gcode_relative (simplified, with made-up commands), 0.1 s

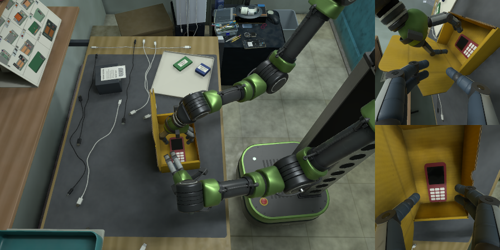R 617 28 897, 1 0 -100, -100 -4 -1, 68, tips 0 -44 145, 12 42 147, -12 41 147. L 637 149 975, 29 -87 -40, -29 32 -90, 33, tips 0 26 145, 12 -25 147, -12 -24 147. Base. Camera 611 546 1890, -3 -51 -86, -100 8 -1

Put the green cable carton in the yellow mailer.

T1 G91 G1 X-3.4 Y-20.0 Z4.5 A0.1 B0.2 C-1.9 S92.4
T2 G91 G1 X2.7 Y-0.1 Z2.7 A-2.1 B1.0 C0.6 S33.1
